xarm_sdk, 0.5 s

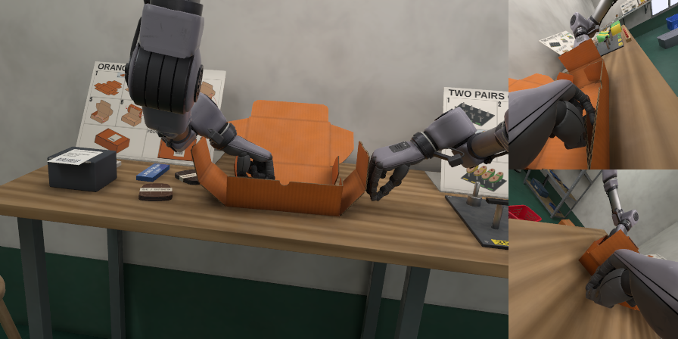R 338 -158 37, 15 22 -96, -9 97 21, 0, tips 15 43 124, 21 54 125, 5 50 125, -12 41 60, -27 38 54. L 324 114 35, -9 -18 -98, -29 95 -15, 0, tips 8 -50 103, 20 -39 104, 5 -45 63, -12 -43 56, -28 -40 51. Base. Camera -601 171 371, 96 -4 -29, -3 -100 6
right.set_servo_cartesian([337.9, -157.6, 37.4, 167.7, 9.8, -176.5])
right.set_gripper_position(0)
right.move_thumb(15.1, 43.1, 124.0)
right.move_index(21.0, 53.6, 125.2)
right.move_middle(5.0, 49.8, 125.0)
right.move_ring(-11.5, 41.3, 60.1)
right.move_little(-27.3, 38.5, 54.4)
left.set_servo_cartesian([323.7, 113.8, 35.5, -171.2, -8.0, -164.4])
left.set_gripper_position(0)
left.move_thumb(8.5, -50.1, 103.4)
left.move_index(20.3, -39.5, 103.9)
left.move_middle(5.0, -44.9, 63.2)
left.move_ring(-11.8, -43.0, 55.6)
left.move_little(-27.7, -39.9, 51.0)
base.move(0.0, 0.0, 0.0)

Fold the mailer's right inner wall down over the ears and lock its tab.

right.set_servo_cartesian([339.5, -200.6, 104.1, 169.1, 10.4, -180.9])
right.move_thumb(15.2, 47.6, 122.8)
right.move_index(20.9, 51.1, 124.4)
right.move_middle(5.0, 48.0, 124.1)
right.move_little(-27.1, 38.0, 54.7)
left.set_servo_cartesian([340.7, 113.4, 64.9, -172.3, -6.8, -166.5])
left.move_thumb(14.3, -40.7, 109.2)
left.move_index(21.6, -54.0, 110.7)
left.move_middle(5.0, -43.7, 74.1)
left.move_ring(-11.5, -40.5, 66.6)
left.move_little(-26.6, -37.7, 58.9)
